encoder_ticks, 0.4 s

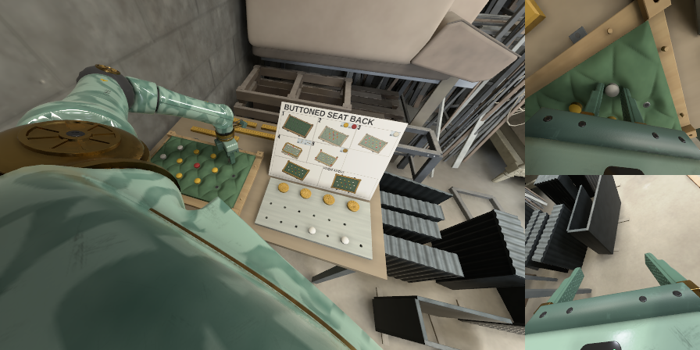R joints -31 18 4 47 21 31 21, 77 -500 655, 64 -37 -68, -65 -74 -20, 110. L joints 65 76 -97 91 100 -66 18, 360 490 907, -1 0 -100, -30 -95 1, 31. Torso joints 451. Base. Head 43 54. Camera 86 50 1479, 43 40 -81, 68 -73 0
1698,2256,2096,2582,2283,2405,2285,110,2783,2911,946,3082,3185,1293,2256,31,451,0,0,2048,2535,2667

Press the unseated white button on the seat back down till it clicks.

1698,2256,2097,2582,2283,2405,2285,110,2793,2926,953,3100,3192,1273,2263,31,451,0,0,2048,2534,2667
